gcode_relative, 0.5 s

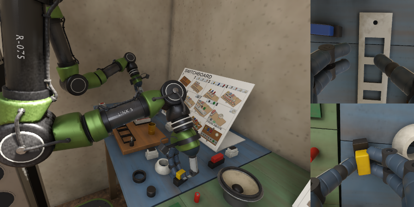R 345 -325 858, 0 0 -100, -9 100 0, 10, tips 0 -13 145, 12 14 147, -12 15 146. L 512 272 893, 30 5 -95, -14 -99 -10, 29, tips 0 23 145, 12 -23 146, -12 -23 147. Base. Camera 73 -599 1226, 49 79 -36, 85 -52 3

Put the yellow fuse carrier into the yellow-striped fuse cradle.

T1 G91 G1 X0.1 Y0.3 Z0.1 A0.0 B0.0 C0.0 S0.0
T1 M100 (thumb) 0.0 -1.1 1.1
T2 G91 G1 X17.4 Y27.0 Z-1.8 A-2.4 B13.9 C27.4 S29.2
